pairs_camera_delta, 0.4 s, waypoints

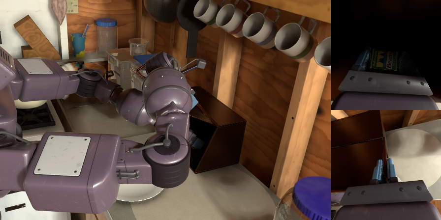R 79 -24 1131, 54 58 60, 43 43 -80, 10. L 122 121 1455, 71 40 58, 42 42 -80, 69. Camera 778, 6 -89 -44

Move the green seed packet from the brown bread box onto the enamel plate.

R: position x=-1 y=-1 z=-1 rotation rx=-0.1 ry=+0.1 rz=-0.2 grip=-1 | L: position x=-54 y=+7 z=-26 grip=-3
